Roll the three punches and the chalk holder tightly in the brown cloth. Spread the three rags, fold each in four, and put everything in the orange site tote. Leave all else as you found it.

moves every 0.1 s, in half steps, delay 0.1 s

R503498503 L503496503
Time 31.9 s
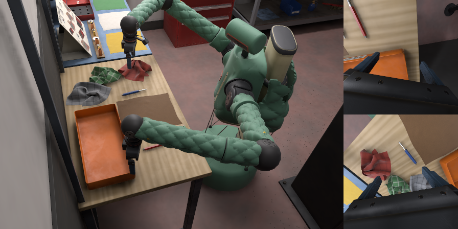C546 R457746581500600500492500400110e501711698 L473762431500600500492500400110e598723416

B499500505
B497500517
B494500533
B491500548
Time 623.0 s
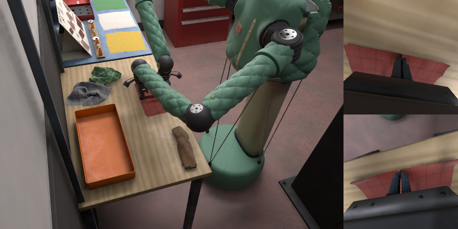C546 R499791566495600499530500405005e469664665 L472791557505600501469500595002e539715453

hold
hold
hold
R503500503
hold
R501502501
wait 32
R503500500
hold
R503496503 L504500501
R503494503 L504498501
R503490500 L501494501
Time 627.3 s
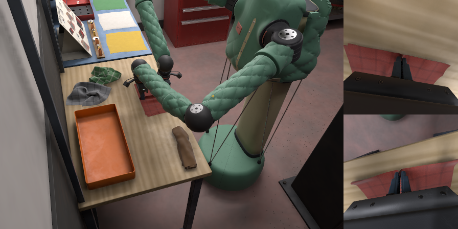C546 R499791566495600499530500405005e469664665 L472791557505600501469500595002e539715453

R503488500 L503492500
R503488500 L504492501
R503490500 L504492501
R501492501 L501492501
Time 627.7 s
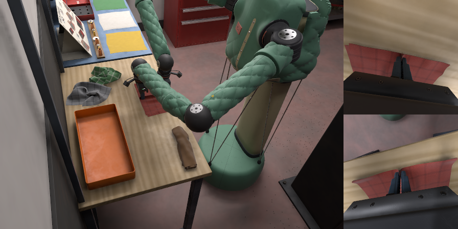C546 R499789566495600498530500405005e469663665 L472790557505600501469500595002e539714453

R501494501
hold
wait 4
L503498500500500500528
hold
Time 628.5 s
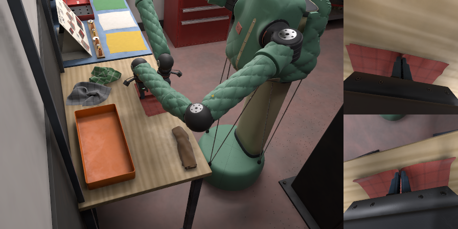C546 R499788566495600499530500405005e469662666 L472789557505600501469500595002e539714453

hold
hold
hold
hold
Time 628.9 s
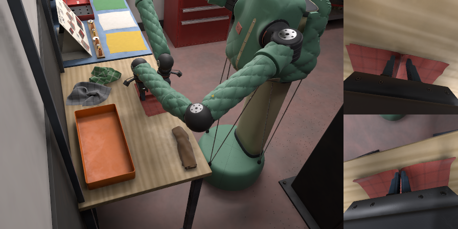C546 R499789566495600499530500405005e469662666 L472789557505600501469500595030e539714453

hold
L501496499
L501496499501500501500
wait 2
L501496501
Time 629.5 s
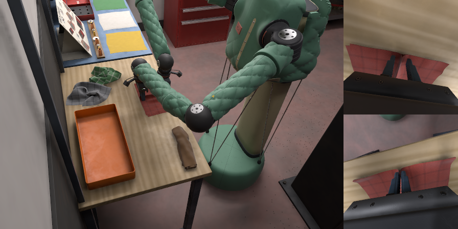C546 R499789566495600499530500405005e469662666 L472789557505600502469500595030e539714453

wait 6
R503496500500500503500 L503498500500500500515
R503494500
R503490500499500504500 L503496500
R501488501496500507500 L501494501
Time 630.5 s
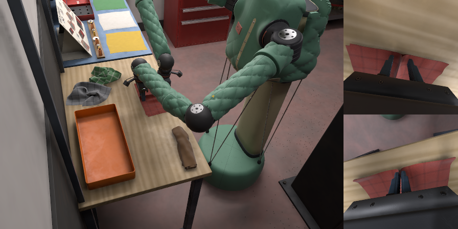C546 R499788566494600499531500405005e469662665 L472789557505600502469500595045e539714453

R501484501496500510500 L501492501
R503482500496500510500 L501490501
R501482499496500510500 L503490500
R503482500496500510500 L503490500
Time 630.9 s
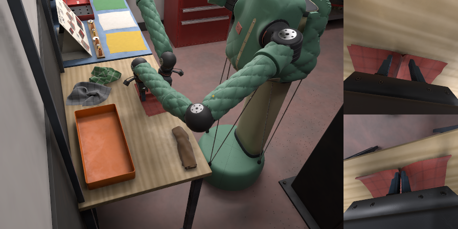C546 R499785566488599496531500405005e470660666 L472788557505600502469500595045e539714453

R503482500498500511500 L503490500499500499500
R500482500498500511500 L501490501
R500484500498500509500 L501492501
R503484500498500509500
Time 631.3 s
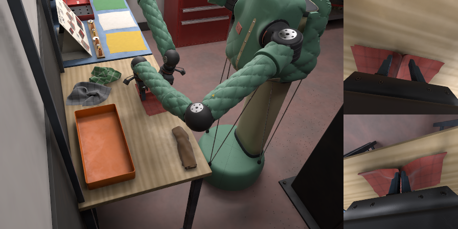C546 R499782566481598494530500405005e470658666 L472787557505600501469500595045e539713453

R503488500 L503494500
R503492500e501496493
R503496500499500501500
hold
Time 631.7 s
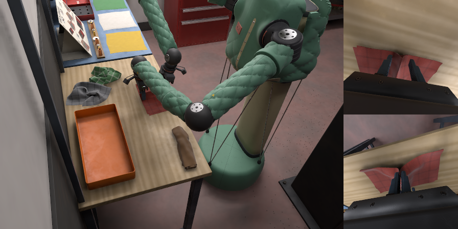C546 R499780566477597493530500405005e471656665 L472786557505600501469500595045e539713453

hold
hold
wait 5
R501496501 L501496501499500501510
R501494501500500503500
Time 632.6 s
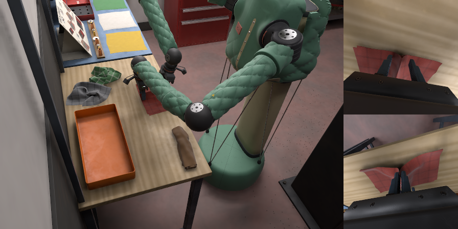C546 R499780566477597492530500405005e471656665 L472786557505600501469500595045e539713453

R501488501 L501494501500500500500
R503482500499500504500 L503492500501500499500
R501478499497500506500 L501490499501500499500
R500478500499500507500 L503488500501500499500
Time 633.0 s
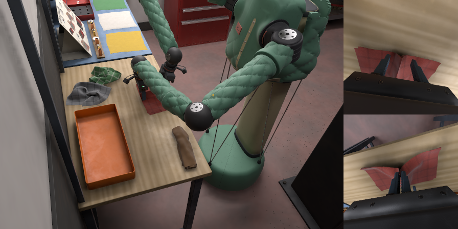C546 R499778566475596492530500405005e471655666 L472786557505600501469501595055e539712453

R500478500499500507500 L501488501501500499500
R500480500497500506500 L501488501503500497500
R500480500497500506500 L503490500
R500482500497500506500 L503492500
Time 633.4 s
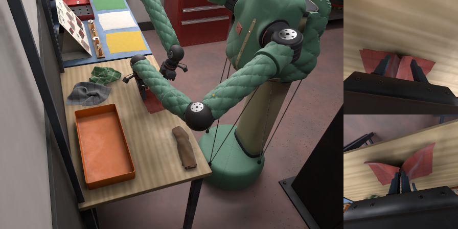C546 R499774566470595491530500405005e471653666 L472784557507600502469500595055e539712453

R503486500 L501492501499500499500
R503490500500500503500
hold
hold
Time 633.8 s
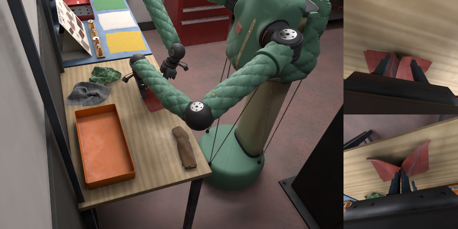C546 R499772566468594490530500405005e472651666 L472783557508600502469500595055e538711453

hold
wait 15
L503498500501500499491
L506500500503500497500
L508504500504500493500
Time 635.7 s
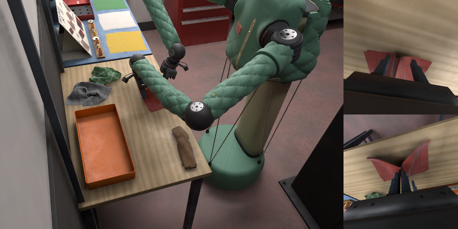C546 R499772566467594490530500405005e472651666 L472783557509600503469500595055e538711453

L513506501504500487500
L516508501505500483500
L516510501506500481500
L516510501506500484500
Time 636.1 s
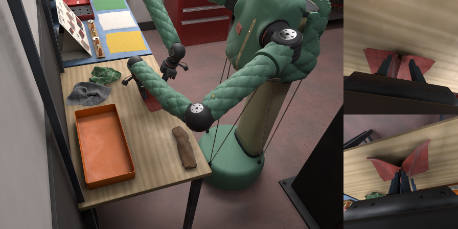C546 R499772566467594490530500405005e472651666 L475785557518598506469500595046e539714453

L516508501505500486500
L511504499504500490500
L506502500503500494500
hold
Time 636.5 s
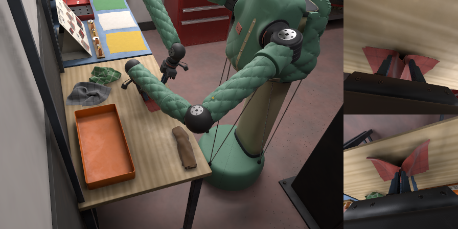C546 R499772566467594490530500405005e472651666 L477787557527596509469500595046e539717454

L504498501
hold
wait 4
L501498501500500500460
L501498501500500500460
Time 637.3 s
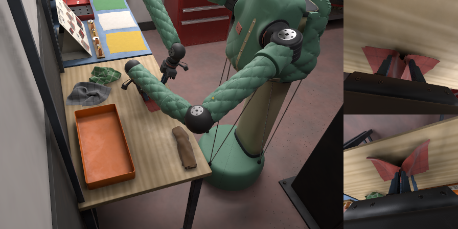C546 R499772566467594490530500405005e472651666 L477787557528596509469500595046e539717454

L503496500500500500460
L503496500500500500460
L501496501500500500490
L501498501500500500495
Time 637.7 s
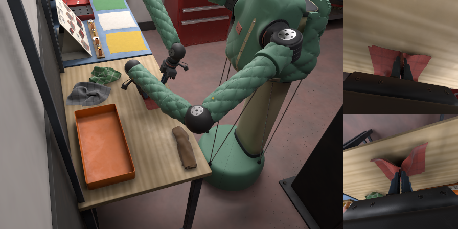C546 R499772566467594490530500405005e472651666 L477787557528596509469500595005e539717454

hold
hold
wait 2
R503494500 L500492500499502501500
R503490500501500496500 L499484499499502504500
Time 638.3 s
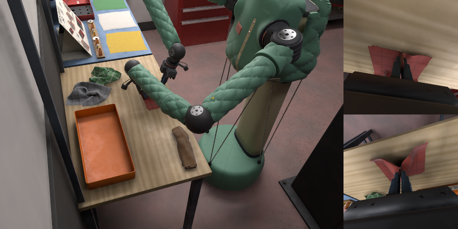C546 R499772566467594490530501405005e472651666 L477787557528596509469500595004e539717454

R503484500501500493500 L497474500497500506500e493482502
R503480500504500490500 L494466500496500510500
R503476500504500487500 L490460499495500512500
R503474500504500487500e506484511 L491460498495500512500
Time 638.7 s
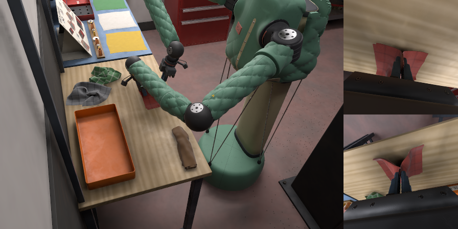C546 R499769566473596492531500405005e472649668 L476782557522597507470500595004e539713453

R501474499504500487500e506484508 L490458496496500510500
R501474496504500487500 L491458495496500510500
R501474493502500489500 L491458492498500509500
R499470489502500491500 L491456489498500509500
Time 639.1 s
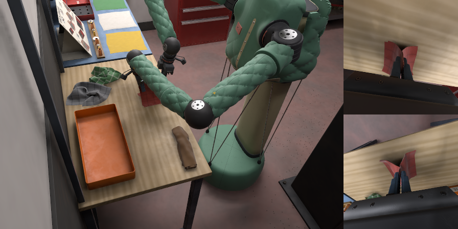C546 R498764565482598494530500405005e474645670 L473774556515599504470500595004e538708452

R499468483504500493500 L493456483497500506500
R499468477504500493500 L495456479497500506500
R501470474502500491500 L496458475497500506500
R500472473502500491500 L496458472497500506500
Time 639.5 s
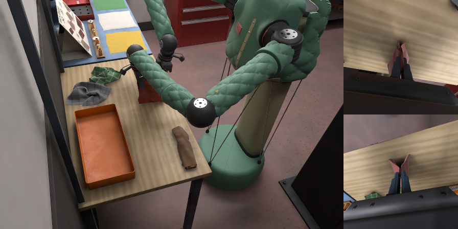C546 R498758561488599496530500405005e475642669 L471765553510599503470500595004e539703449

R498476472502500491500e497500476 L496464469499500504500e509480484
R498480469501500493500 L496470469499500504500
R498486469503500494500 L494480471499500504500
R500490470503500494500 L494486471499500504500
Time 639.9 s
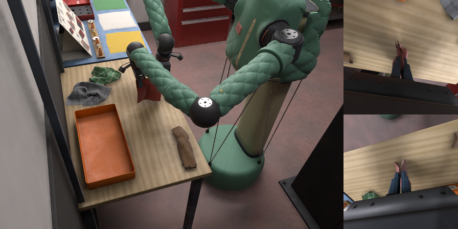C546 R497753555493600497530500405005e475640666 L470759546507600502470500595004e542698445

R498494469 L494492471
R498496469 L496494469
R498496469 L496494469
R498496469 L497494468
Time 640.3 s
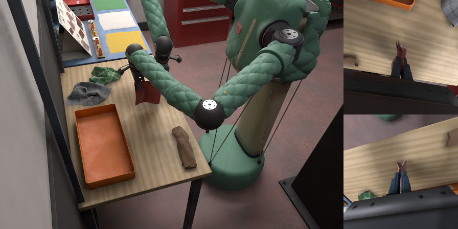C546 R496752548495600499530500405005e474641660 L469758540505600502470500595004e546697442

R497496468 L495494466
R498496466e497510462 L495496466
R498496463 L494496465
R497496462 L495496463
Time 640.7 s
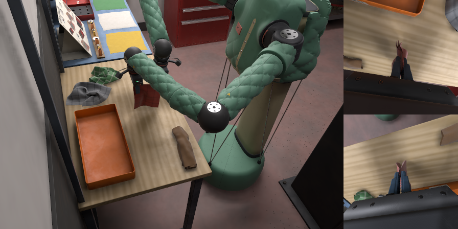C546 R495752541495600499530500405005e474641653 L468757532505600502470500595004e549697438

R498498463 L497496462
R497496462 L497496462e514498488
R498496460 L497496462e512498489
R498496460 L495494461e511498491
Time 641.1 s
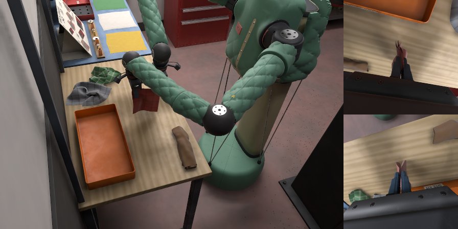C546 R494752532495600499530500405005e474642646 L467757524505600502470500595004e553696435

R496498459 L495494458
R498498458 L496494456
R498498455 L498496455
R498496455 L496496453
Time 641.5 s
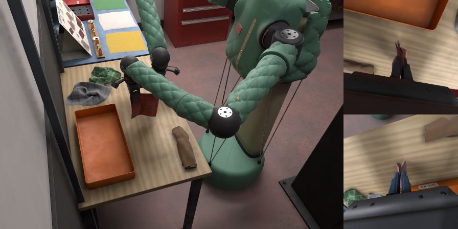C546 R493752523495600499530500405005e474643638 L466757514505600502470500595004e558695431

R498496458 L495496455
R498498463e503516457 L497496462
R500498473 L498496472
R500496482 L499496480
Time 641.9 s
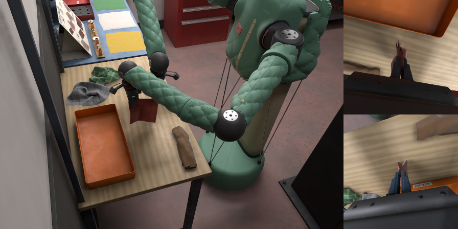C546 R492752514495600499530500405005e475645630 L465757505505600502470500595004e562695428

R501498493
hold
hold
hold
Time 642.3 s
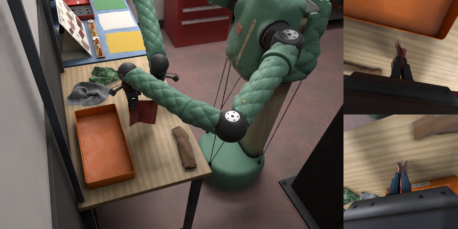C546 R491752512495600499530500405005e476645627 L465757503505600502470500595004e563695427

hold
hold
hold
hold
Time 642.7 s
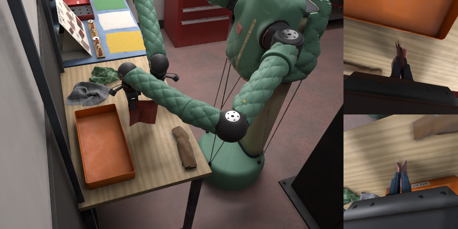C546 R491752512495600498530500405005e476645627 L465757503505600502470500595004e563695427

hold
hold
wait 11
Le488492508
Le485468508
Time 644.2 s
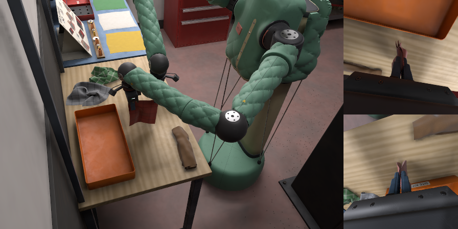C546 R491752512495600498530500405005e476645627 L465757503505600502470500595004e563695427

Le486452506
Le485446508
Re496520496 Le484448509
Le484450512
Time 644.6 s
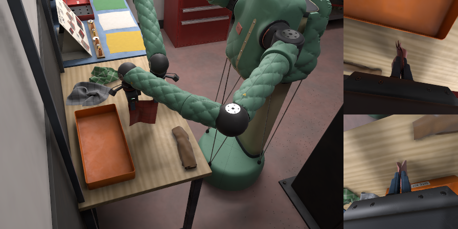C546 R491752512495600498530500405005e476645627 L465757503505600502470500595004e562685427

L500494503e481450515
R503498503 Le482446517
Le484446518
Le481448521
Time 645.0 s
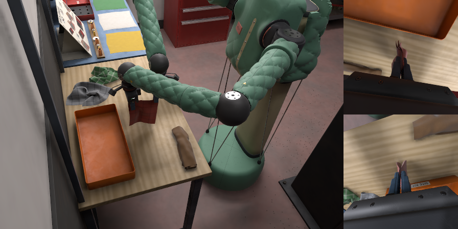C546 R491752512495600498530500405005e475645627 L465757503505600502470500595004e561673429

Le480450522
Le477452525
Le479452527
Le479450529
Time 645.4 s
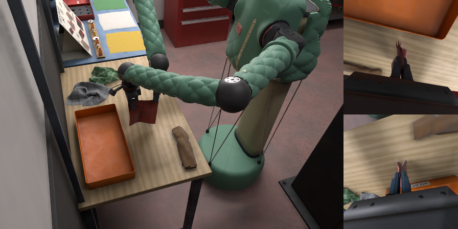C546 R491752512495600498530500405005e475645627 L465757503505600502470500595004e559660432

Le479458529
Re486546506
Re478574513
Re475588518
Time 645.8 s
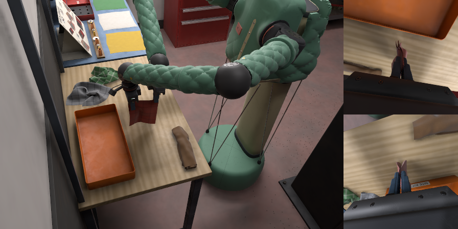C546 R492751512495600498530500405005e475647628 L465757503505600502470500595004e557650436

Re480588514
Re482588514
Re485588514
Re488592511
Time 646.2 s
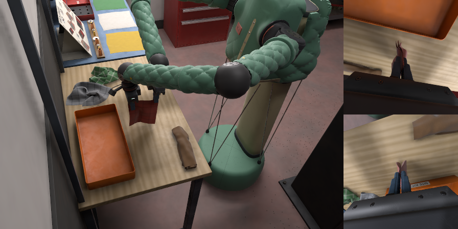C546 R491751512495600498530500405005e471663632 L464757503505600502470500595004e557650436

Re492588506
R503498503e495590503
Re497590503 Le486512506
Re500588503
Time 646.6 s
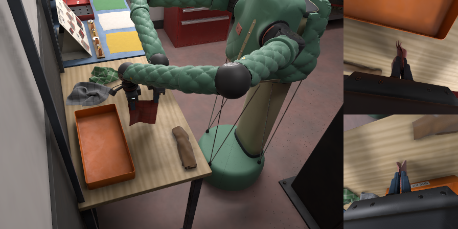C546 R492752512495600498530500405005e469679635 L465757503505600502470500595004e558650436

Re503588500
Re506586500
Re508582497
R503502500 L503500500
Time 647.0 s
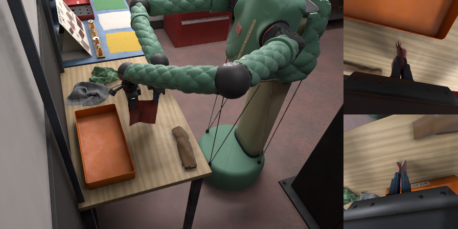C546 R491751512495600498530500405005e469695636 L464757503505600502470500595004e558650436

R503506497501500501500 L504506498
R505510491503500503500 L507512493503500500500
R506512487504500504500 L507516490506500500500
R508516483504500504500 L508522485507500501500
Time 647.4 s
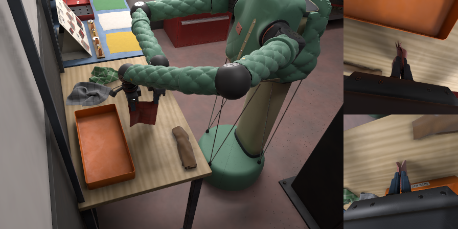C546 R492753511494600499530501405005e470701634 L465758502505600502470499595004e558651435

R506516481504500504500 L508522485507500501500
R506518481504500504500 L509520484508498500500e504530490
R509516481504500504500 L509518484508498500500
R510516480506500505500 L509516484509500502500
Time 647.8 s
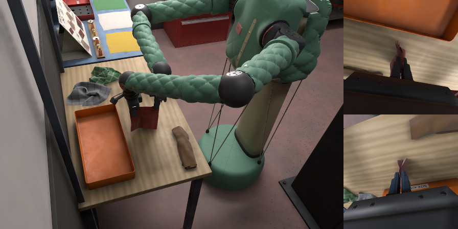C546 R493757506492600503530505405005e471701628 L466763498505600508469494595004e561656431

R509514478506500505500 L508514483509500502500
R511516475506500505500 L508514483510500501500
R509516478506502505500 L508514483510498501500
R509516478506502505500 L509516484510498501500
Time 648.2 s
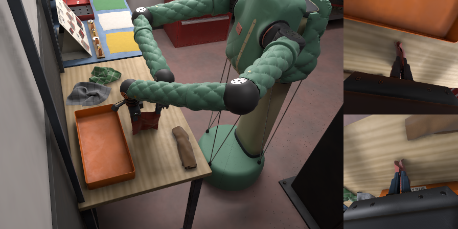C546 R494761501488599507530511405005e473701620 L468767494504599514469488594004e565661427

R507516480506500503500 L509514484509500502500
R510518480506500503500 L508514483509500502500
R509518481507500504500 L508514485510498501500e508526491
R509516478506500505500 L508516485510498501500
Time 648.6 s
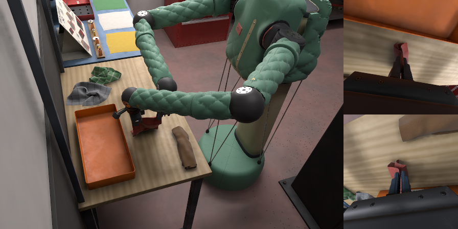C546 R496765496486598512529516406005e475702612 L469771490503598521469481593004e570666423

R507516480506502505500 L509516484509500502500
R509518481507502504500 L509516484509500502500
R509518481507500504500e522516452 L508514485511498502500
R509518478507500504500e523518453 L506514484511498502500
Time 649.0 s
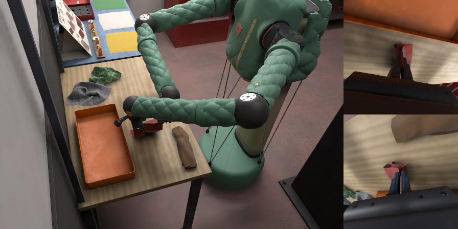C546 R497770491483597518527522406005e478703604 L471775486502596528468474591004e574670421

R507518480507502504500 L508516483511498502500
R509518481509502505500 L509514484510498504500
R509518481509500505500 L509514484510498504500
R510518480507500504500 L508512485510500504500
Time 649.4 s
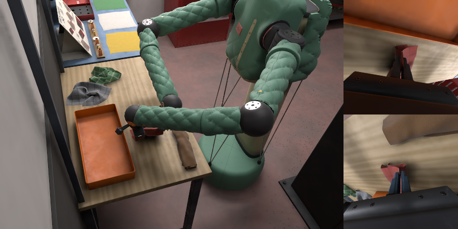C546 R499774487480595524526528408005e482704596 L472779482500593536467466588004e579675418

R507518480509502502500 L509516484511498502500
R507518480509502502500 L506514484510498504500
R509518478509500502500 L506512484512498505500
R510516480507500504500 L508510483512498505500e511526494
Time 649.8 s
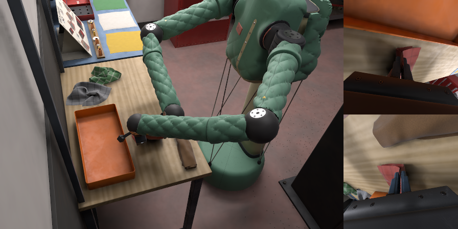C546 R500779482479593530525535410005e487706588 L473783479498590543467459585004e583680415

R510516480509502505500 L510510482513498504500e508530497
R509514478510502504500 L508508483510500504500
R509514478509500502500 L509508481510498504500
R509514478509500502500 L510508480512498505500
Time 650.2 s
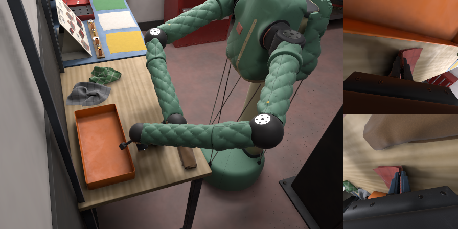C546 R502783477477590536523541412005e492707579 L474785474495586550468451581004e588684413

R510512477510502504500 L509506478513498504500
R510512477509502505500 L509504478513498504500
R510512477509500505500 L509504478511498502500
R509510478509500502500 L509502481510500504500e503518500
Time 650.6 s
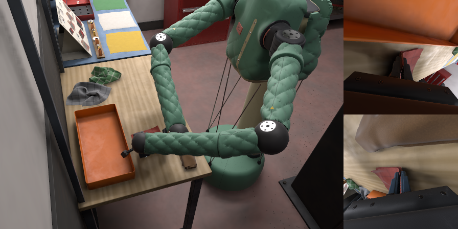C546 R504786471475587543521548415005e499708570 L476787469492581557468443576004e594689411

R510508480509500502500 L509502481510500504500e496510502
R506504487 L508500485e496506502
R505500491503500503500 L505498491504498501500e492504503
hold
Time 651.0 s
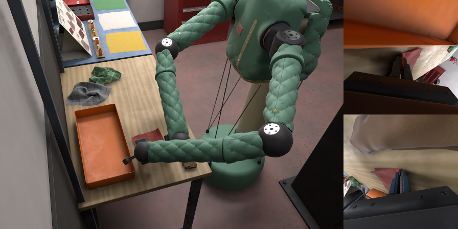C546 R505789467474584548520553418005e506710563 L478788465490577563469437572005e596690410

R503496500 L503498500500500500500
hold
L500498503
L500498503
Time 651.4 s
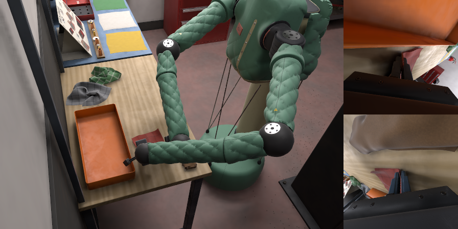C546 R505789466473583549520554418005e507710562 L478788464489576564470436571005e597689410

hold
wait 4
R500496506
hold
hold
